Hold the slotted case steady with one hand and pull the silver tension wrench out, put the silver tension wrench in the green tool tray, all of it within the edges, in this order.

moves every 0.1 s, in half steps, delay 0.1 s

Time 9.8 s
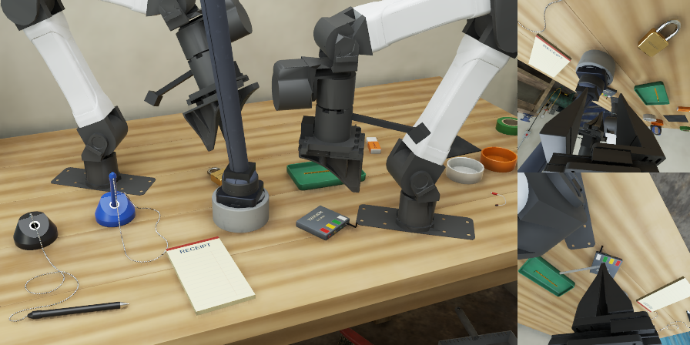C529 R538623459500600503474503404000 L475618491526591466556514582063

R465486589480564506500 L452506493
R463494593478562501500 L475504497
R462506595476562495500 L487502499
R464518596476560486500
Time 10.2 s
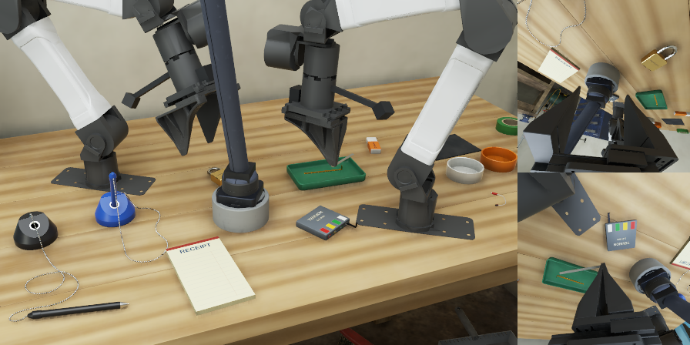C529 R530621477495599490436489424000 L467618490526591468554514583075

R468528591476556480500
R477536578481548475500
R485540559484540473500
R495534539489528477500
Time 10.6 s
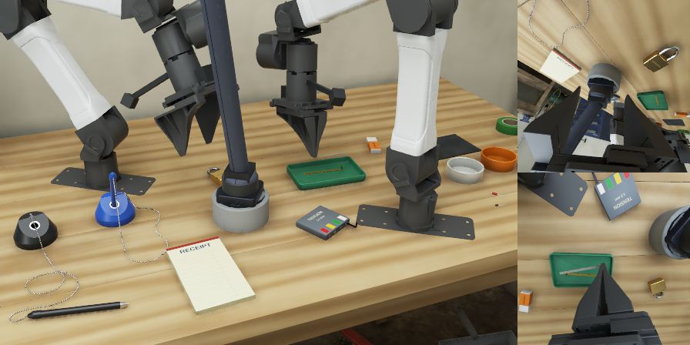C529 R524627494503597476412491454000 L467618490526591468554514583075

R500526524492518483500
R501514512496510489500
R499506506
R498502504
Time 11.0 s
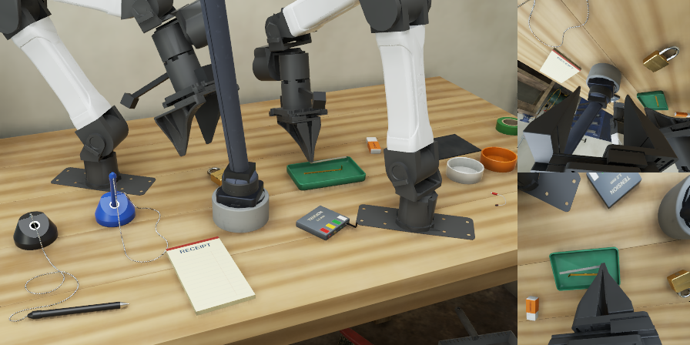C529 R524631498510595471407498464000 L467618490526591468554514583075

R499502502
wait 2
R500514500
R502524501
R504536502
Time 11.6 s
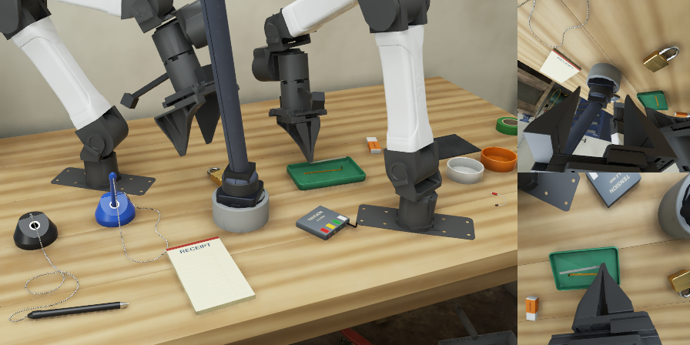C529 R524632498510595471407498464000 L467618490526591468554514583075

R503538499501502498500
R504538497
R504530497
R503520499
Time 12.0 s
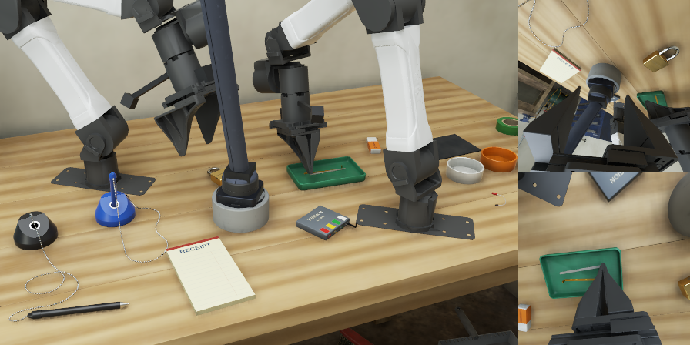C529 R524639498510595471406499465000 L467618490526591468554514583075

hold
R503504499498500499500
R503502499
hold
R500502500498500499516
